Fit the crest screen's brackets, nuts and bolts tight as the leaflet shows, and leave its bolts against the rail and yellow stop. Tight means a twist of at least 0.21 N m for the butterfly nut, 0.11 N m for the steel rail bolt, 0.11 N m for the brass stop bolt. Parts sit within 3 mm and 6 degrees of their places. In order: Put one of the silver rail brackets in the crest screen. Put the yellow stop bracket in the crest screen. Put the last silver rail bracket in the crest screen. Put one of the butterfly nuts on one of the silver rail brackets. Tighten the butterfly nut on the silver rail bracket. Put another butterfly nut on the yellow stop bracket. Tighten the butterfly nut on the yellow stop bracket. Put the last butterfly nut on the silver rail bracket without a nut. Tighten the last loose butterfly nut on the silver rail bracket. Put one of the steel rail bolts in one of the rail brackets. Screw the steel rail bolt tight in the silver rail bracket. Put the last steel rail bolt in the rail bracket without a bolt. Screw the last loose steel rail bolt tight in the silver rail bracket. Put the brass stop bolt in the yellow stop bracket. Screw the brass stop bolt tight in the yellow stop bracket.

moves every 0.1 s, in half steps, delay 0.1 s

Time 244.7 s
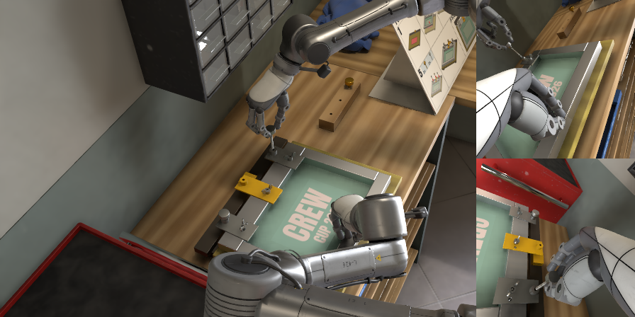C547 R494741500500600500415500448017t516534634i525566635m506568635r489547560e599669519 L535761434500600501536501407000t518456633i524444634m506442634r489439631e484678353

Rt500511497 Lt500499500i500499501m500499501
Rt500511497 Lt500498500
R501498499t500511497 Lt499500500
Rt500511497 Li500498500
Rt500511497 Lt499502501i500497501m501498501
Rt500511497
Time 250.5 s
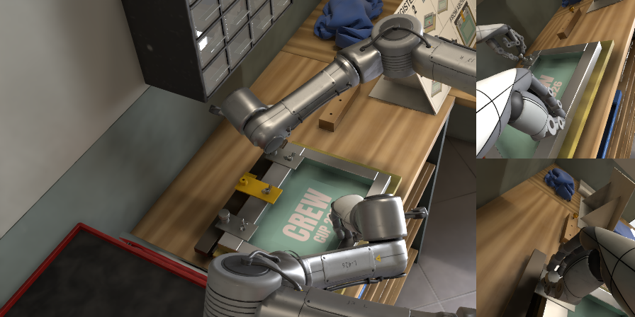C547 R493755500499600500559500581017t516534634i526567635m506567634r489547560e562684498 L535761434500600501536501407000t518456633i524444634m506442634r489439631e484678352

R501500499t499511497 Lt500500501
Rt499510497m500495498 Lt499502501i501497501m500498501
R500500500499496499500t500504499i499498500m500498500
R500500500499490499500t500499500i500500501m500500501
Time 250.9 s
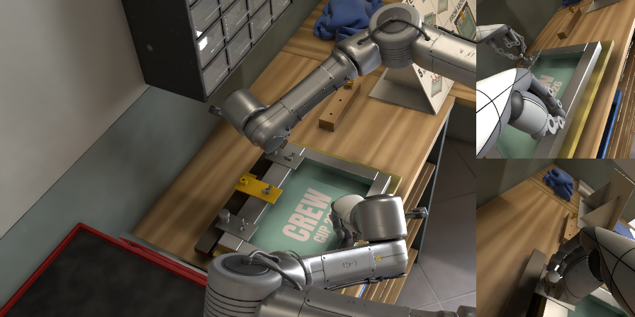C547 R493755500500600500558500582017t516534634i526567635m506567635r489547560e562682498 L535761434500600501536501407000t518455633i524443634m506441634r489439631e484678353

R500500500500462500500i500501500m500501500 Lt499503501
R500500500500426500500t500499500 Lt499504501
R501500499500406500500t500499500i500501499m500501499
R503500500500402500500t500498500i500502500m500502500e565478547
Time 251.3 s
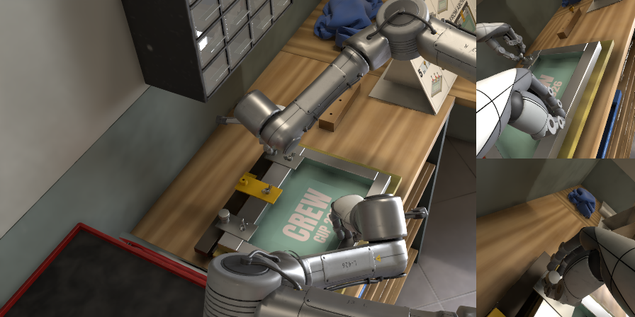C547 R493755500501600500515500599021t515532634i526568635m506569635r489547560e569679504 L535761434500600501536501407000t518455633i524443634m506442634r489439631e484678353

R501498499499400501500t500498500i500503500m500503500
R501498499499400501500t500498500m500502500e576482547 Lt499502501
R500498500499400501500t500499500i500502500r500499503 Lt499501501i500498501
R501498499499400501500r500497506
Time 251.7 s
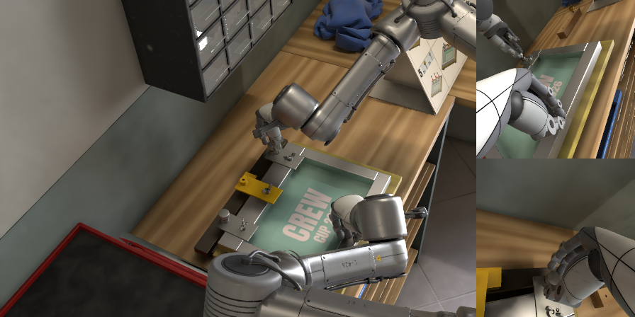C547 R493755500501600501452500588025t515530634i526571635m506571635r489547560e581676512 L535761434500600501536501407000t518455633i524443634m506442634r489439631e484678352

R503500500499400501500r500497508e571490531
R501498501497400503500r500498507 Lt499503501
R500498500496402502500r500500505 Li500498501
R500500500497406500500m500501500r500500503e513458498
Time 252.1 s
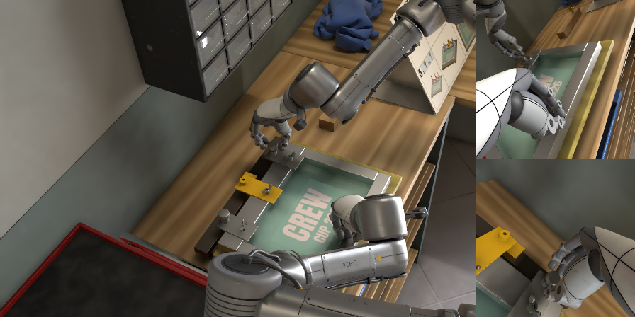C547 R494755500501600501403501523026t515530634i526572635m506571635r489543569e597671519 L535761434500600501536501407000t518455633i524443634m506441634r489439631e484678353

R499498499497420503500r500500502e482434481 Lt499504501
R497494503497440503500 Li501497501
R496490507499454501500e466454478
R496494502500458500500e486510498
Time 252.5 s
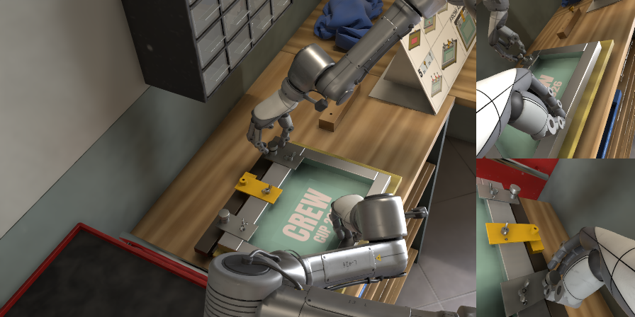C547 R493755501500600500403500474026t515530634i526572635m506572635r489543571e593659515 L535761434500600501536501407000t518455633i524443634m506441634r489439631e484678353

R498498496500454500500e505560515
R501500499501442499500
R503498500500430497500
R501498496499438499500 Lt499503501
